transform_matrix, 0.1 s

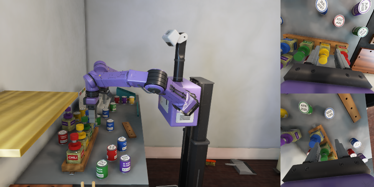R 541 -26 237, 1 0 -100, -93 37 -1, 50. L 567 203 213, 0 0 -100, 13 99 0, 50. Base. Camera 476 1222 627, -15 -95 -26, -99 14 4
right matrix: -0.369 -0.930 0.007 0.541 -0.930 0.369 0.002 -0.026 -0.005 -0.006 -1.000 0.237; gripper: 0.050
left matrix: -0.992 0.129 -0.003 0.567 0.129 0.992 -0.003 0.203 0.002 -0.004 -1.000 0.213; gripper: 0.050
base: 0.000 0.000 0.000

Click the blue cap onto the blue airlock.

right matrix: -0.368 -0.930 -0.002 0.489 -0.930 0.368 -0.001 -0.022 0.002 0.001 -1.000 0.251
left matrix: -0.992 0.129 -0.002 0.567 0.129 0.992 -0.003 0.204 0.002 -0.004 -1.000 0.213
